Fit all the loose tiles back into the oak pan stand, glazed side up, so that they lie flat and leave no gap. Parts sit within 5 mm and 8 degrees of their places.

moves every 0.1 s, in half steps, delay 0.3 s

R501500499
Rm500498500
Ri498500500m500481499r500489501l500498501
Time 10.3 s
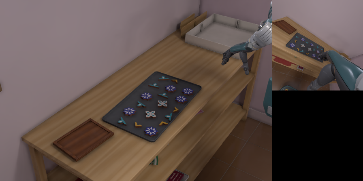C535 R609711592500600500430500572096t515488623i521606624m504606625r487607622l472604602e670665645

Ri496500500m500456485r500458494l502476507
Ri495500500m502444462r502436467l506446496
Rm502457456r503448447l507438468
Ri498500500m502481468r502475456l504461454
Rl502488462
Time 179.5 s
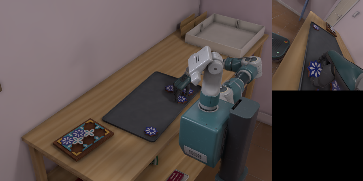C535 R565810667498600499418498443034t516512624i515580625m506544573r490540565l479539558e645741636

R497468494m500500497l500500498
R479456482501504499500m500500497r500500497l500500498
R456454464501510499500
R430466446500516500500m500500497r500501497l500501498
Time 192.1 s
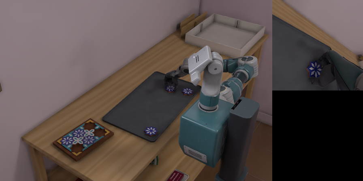C535 R552810694500600502436498577034t515512624i515579625m506543571r490540563l479539557e641741639

R441460449500492500500m500500497r500500497l500500498
R417474430500488500500
R403488419500486500500i501488499m500500497r500501498l500501498
R400496416500486500500e433508535
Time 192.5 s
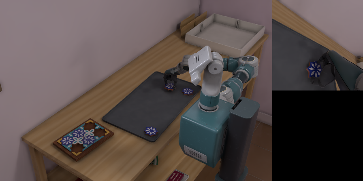C535 R548802690499600502434498575033t515512624i515579625m506543568r490540560l479540554e639742640

R403498416500486500500e425506532
R400496416500486500500m500501498r499501499l500501499e418508531
R401500415500486500500e411516527
R401498415501486501500e407512522
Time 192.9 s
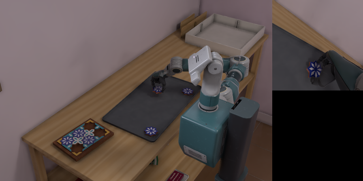C535 R527800674499600501427498568033t515513624i515579625m506543565r490541558l479541552e625744647

R401498415500486500500m500501499r500501499
R401498418500486500500
R401498418500486500500
R403498416501486501500
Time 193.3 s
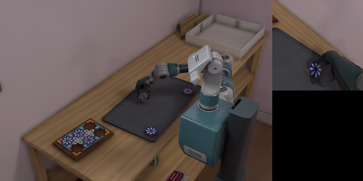C535 R505800656499600502420498560034t515513624i515579625m506544563r490542557l478542551e604747653

R401498415500486503500e388506487
R401498415499486501500e390502480
R401498418500486500500e390504471
R403498416501486501500e394506464
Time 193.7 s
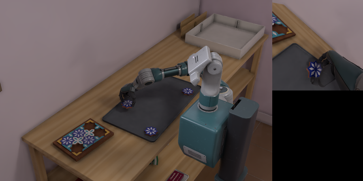C535 R483800639499600502414498552034t515513624i515579625m506545562r490542556l478542551e581749652

R403498416501486501500e398506457
R403498416501486501500e397504447
R410502423500488503500e410506446
R427508437500490503500e429506452
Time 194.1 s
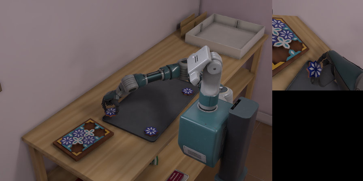C535 R461800622499600501409498542034t515513624i515579625m506545562r490542556l478542551e557750645

R451514456
R472514474500496500500
R487512487
hold
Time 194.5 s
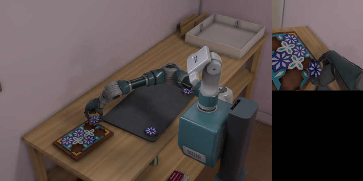C535 R443801608498600501406498535034t515513624i515579625m506545562r490542556l478542551e541751635

hold
hold
hold
R499502499500500503500
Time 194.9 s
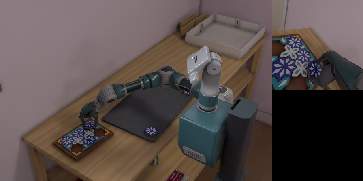C535 R440803605499600501406498533034t515513624i515579625m506545562r490542556l478542551e539752633

R497506500501502504500
R499506501
R501504499
R501504499
